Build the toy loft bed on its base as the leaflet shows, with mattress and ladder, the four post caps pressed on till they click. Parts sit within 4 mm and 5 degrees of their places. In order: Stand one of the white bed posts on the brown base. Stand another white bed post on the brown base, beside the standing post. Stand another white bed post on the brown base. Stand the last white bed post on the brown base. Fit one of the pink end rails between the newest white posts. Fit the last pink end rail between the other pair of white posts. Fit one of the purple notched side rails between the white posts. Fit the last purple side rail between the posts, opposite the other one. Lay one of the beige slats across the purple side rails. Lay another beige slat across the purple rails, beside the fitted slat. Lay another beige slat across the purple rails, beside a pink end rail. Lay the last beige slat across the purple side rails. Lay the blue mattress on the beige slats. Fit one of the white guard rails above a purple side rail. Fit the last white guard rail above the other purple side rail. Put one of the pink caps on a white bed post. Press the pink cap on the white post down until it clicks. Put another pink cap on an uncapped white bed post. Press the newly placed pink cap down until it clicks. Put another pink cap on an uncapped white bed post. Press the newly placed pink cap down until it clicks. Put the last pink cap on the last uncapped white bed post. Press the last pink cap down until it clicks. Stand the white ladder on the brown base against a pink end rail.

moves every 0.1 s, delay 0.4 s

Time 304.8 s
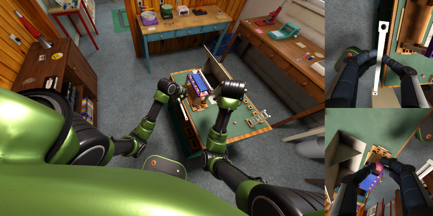C561 R583640348504597522432519429008t500486645i512512647m488512647e561648260 L527661356512598516595484528008t500514645i512490647m488489646e464651278

hold
hold
hold
hold
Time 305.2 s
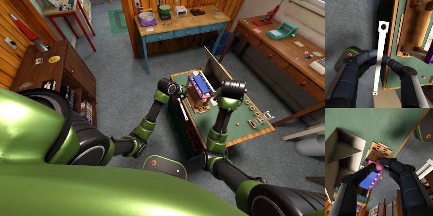C561 R583640348504597522432519429008t500486645i512512647m488512647e560648260 L527661356512598516595484528008t500514645i512490647m488489646e463651279

hold
hold
hold
L504494507499500501500
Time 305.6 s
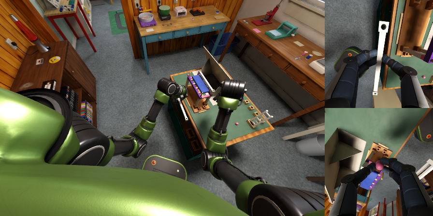C561 R583640348504597522432519429008t500486645i512512647m488512647e559648261 L527661357511598516595485528008t500514645i512490647m488489646e462651281

L509489517498500502500
L515482531496499504500
L519477540494499505500
L522472546494499505500
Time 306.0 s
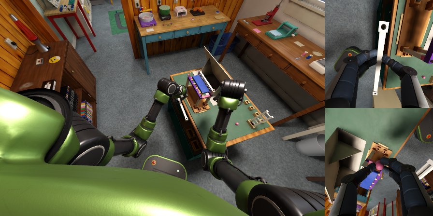C561 R583640348504597522432519429008t500486645i512512647m488512647e559648261 L527661357511598516595485528008t500514645i512490647m488489646e462651281

L524470549493499506500
L524469549494499506500
L524469549494499506500
L524470548494499505500
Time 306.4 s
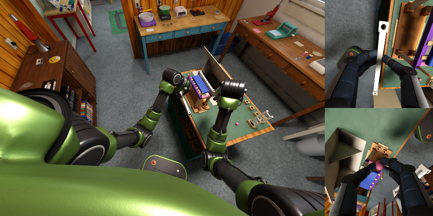C561 R583640348504597522432519429008t500486645i512512647m488512647e559648261 L532655367507599511595490529008t500514645i512490647m488489646e469647292

L524473545494499505500
L522481535496499504500
L519489524
L513495512499500501500
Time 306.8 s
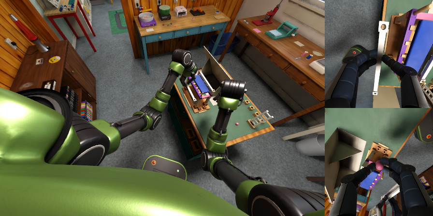C561 R583640348504597522432519429008t500486645i512512647m488512647e559648261 L540645384499600503595500530008t500514645i512490647m488489646e481633311

hold
hold
L499500499501500499500
L499500499
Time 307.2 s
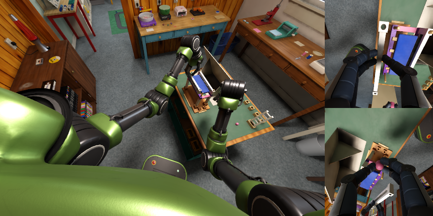C561 R583640348504597522432519429008t500486645i512512647m488512647e559648261 L547640395495600498595506531008t500514645i512490647m488489646e489617324

hold
hold
hold
hold
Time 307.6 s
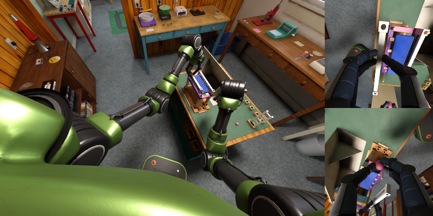C561 R583640348504597522432519429008t500486645i512512647m488512647e559648261 L548639397495600497595506531008t500514645i512490647m488489646e491614325

L506499501
L513499502
L518500503i500507496m500506497
L517501503500501500500
L513503503
L507505501
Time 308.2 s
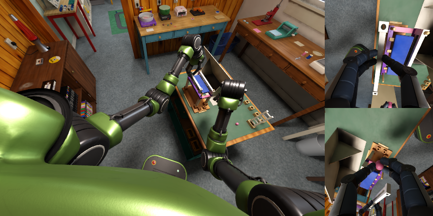C561 R583640348504597522432519429008t500486645i512512647m488512647e559648261 L549639397495600498595505531008t500514645i512490647m488489646e491615325

L503504500
hold
hold
hold
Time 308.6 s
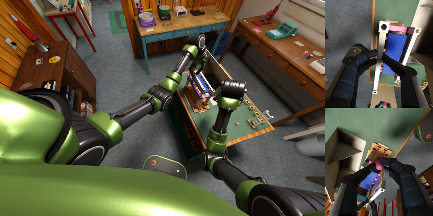C561 R583640348504597522432519429008t500486645i512512647m488512647e559648261 L555640398495600498595506530008t500514645i512490646m488489646e494610326

hold
hold
hold
hold
